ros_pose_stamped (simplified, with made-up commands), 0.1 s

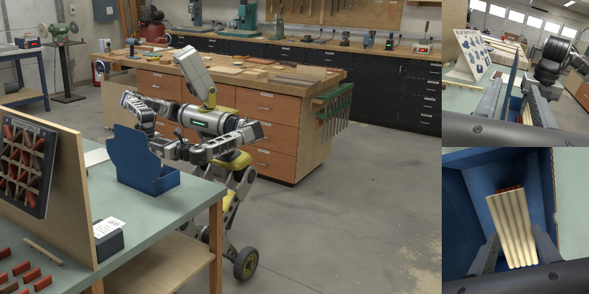R 459 3 907, 0 0 -100, -100 -1 0, 49. L 550 153 1057, 0 -100 0, -100 0 3, 40. Base. Camera 1608 1257 1650, -74 -56 -37, -60 80 1
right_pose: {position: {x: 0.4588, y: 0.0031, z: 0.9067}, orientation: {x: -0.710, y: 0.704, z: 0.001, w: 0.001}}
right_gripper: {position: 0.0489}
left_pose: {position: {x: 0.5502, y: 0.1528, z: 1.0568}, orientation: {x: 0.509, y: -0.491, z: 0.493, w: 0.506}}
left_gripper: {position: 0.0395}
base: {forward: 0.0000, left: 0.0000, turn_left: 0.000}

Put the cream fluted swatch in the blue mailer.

right_pose: {position: {x: 0.4586, y: 0.0036, z: 0.8798}, orientation: {x: -0.707, y: 0.707, z: 0.001, w: 0.001}}
right_gripper: {position: 0.0410}
left_pose: {position: {x: 0.5520, y: 0.1386, z: 1.0564}, orientation: {x: 0.506, y: -0.494, z: 0.491, w: 0.509}}
left_gripper: {position: 0.0315}
base: {forward: -0.0002, left: 0.0000, turn_left: 0.000}
